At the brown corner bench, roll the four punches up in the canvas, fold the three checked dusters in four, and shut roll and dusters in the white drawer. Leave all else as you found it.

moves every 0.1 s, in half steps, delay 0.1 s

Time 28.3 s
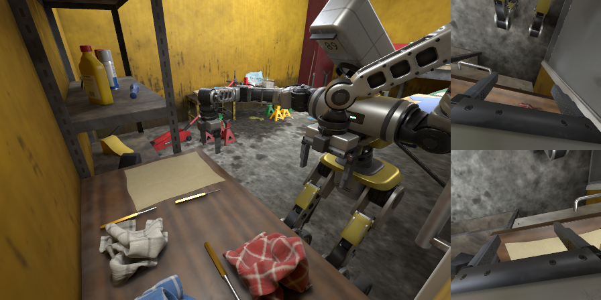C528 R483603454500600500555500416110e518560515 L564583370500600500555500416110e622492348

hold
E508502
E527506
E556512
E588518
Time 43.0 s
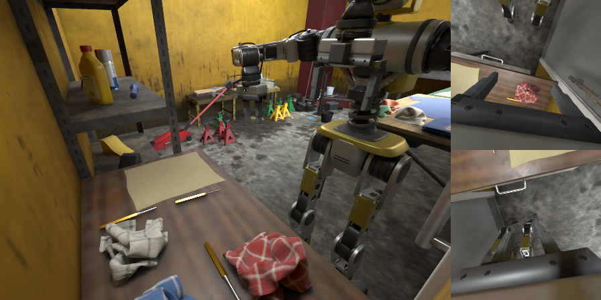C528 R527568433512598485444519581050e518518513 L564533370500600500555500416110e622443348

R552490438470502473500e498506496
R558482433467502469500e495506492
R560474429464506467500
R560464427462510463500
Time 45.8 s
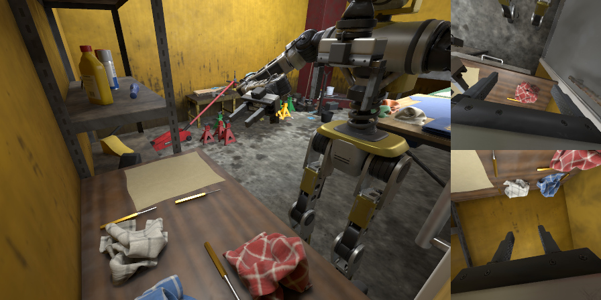C528 R509554394433534434570499429050e525551497 L564533370500600500555500416110e622443348

R517554537521518475500
R519546534519516479500
R516538530516512482500
R515530524513508484500
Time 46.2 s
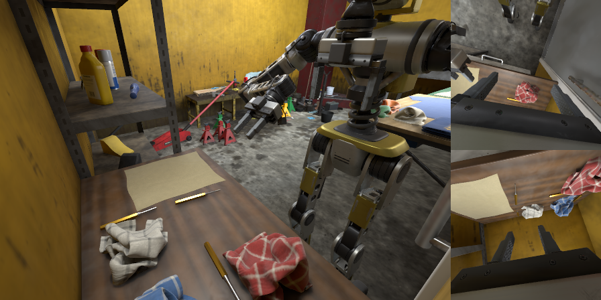C528 R512566402434556450559498419050e527555495 L564533370500600500555500416110e622443348

R514522519510506488500
R510514514508504491500
R505508508505504496500
hold
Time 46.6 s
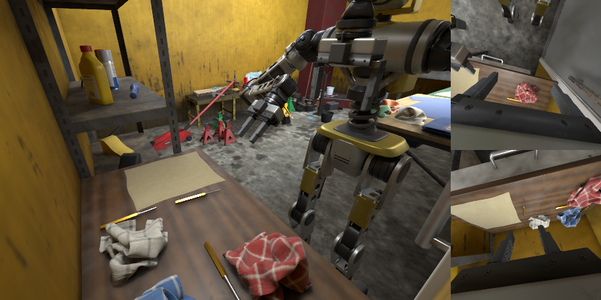C528 R515571406438566458555500417050e528556495 L564533370500600500555500416110e622443348

hold
hold
B500500497
B500500490
B500500479
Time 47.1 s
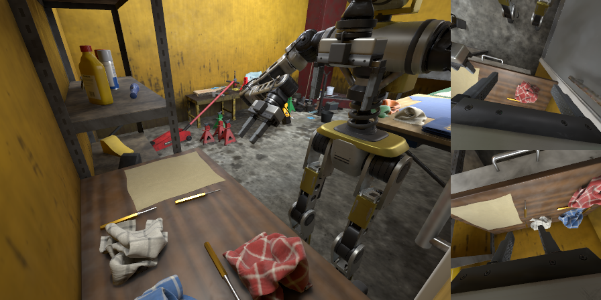C528 R515572407437567460554500416050e529556496 L563533370500600500554500416110e621443348

R499500502 B500500467
B500500457
L499500502 B500500448
B500500440
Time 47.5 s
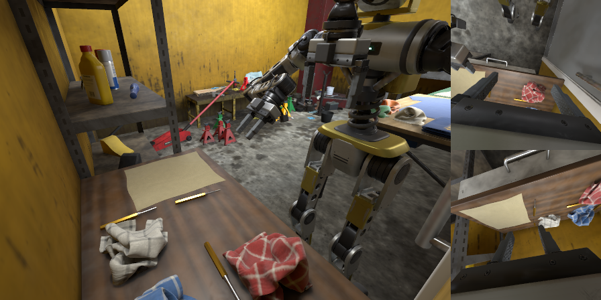C528 R513572419433567467544500410050e537556507 L557533377500600500544500410110e610443348

R501500503 B500500433
B500500428
B500500424
B500500423
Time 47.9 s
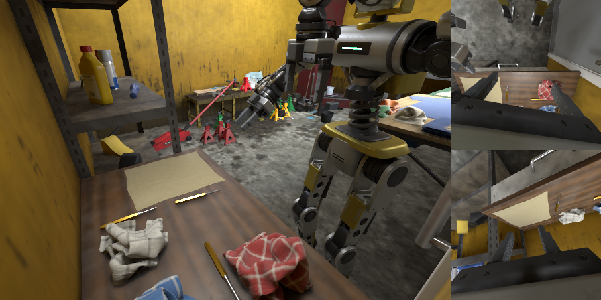C528 R512572439428567480527500404050e550556519 L547534390500600500528500404110e597443351

B500500423
B500500424
B500500428
B500500433
